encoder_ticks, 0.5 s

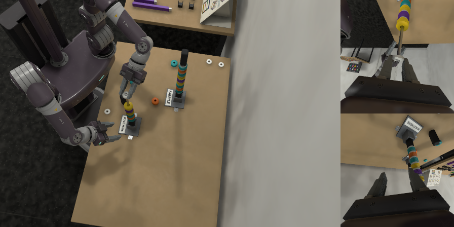R joints 13 11 10 124 -114 -49 46, 415 -109 273, 26 65 -71, -93 37 -1, 60. L joints -2 -2 6 114 -129 -63 76, 382 23 403, 11 -70 -71, 99 16 -1, 29. Torso joints 624. Base. Camera 845 -329 1568, -21 32 -93, 78 63 4
2191,2177,2166,3460,756,1487,2575,60,2025,2031,2119,3344,581,1333,2913,29,624,0,0,2048

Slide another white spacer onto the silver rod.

2191,2177,2166,3460,756,1487,2575,60,2025,2064,2203,3401,670,1434,2745,20,624,0,0,2048
